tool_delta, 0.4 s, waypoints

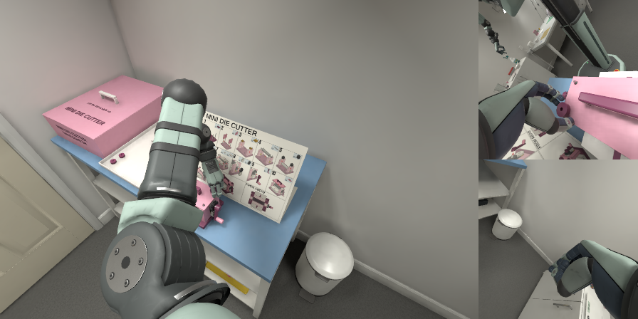R 516 510 -218, 0 100 -1, 55 1 83, 0, tips 18 37 68, 15 38 104, 5 37 62, -9 34 56. L -93 628 462, 0 100 -1, -47 1 88, 34, tips 12 -16 104, 20 -63 105, 5 -63 105, -9 -34 55. Base. Head 54 46. Camera 754, 0 72 70, 100 0 0

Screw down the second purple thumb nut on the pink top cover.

R500500500t501500500i499501500m500500500r500500500 L500500500499499403501t500500500i501500500m500500500r500500499 E500500
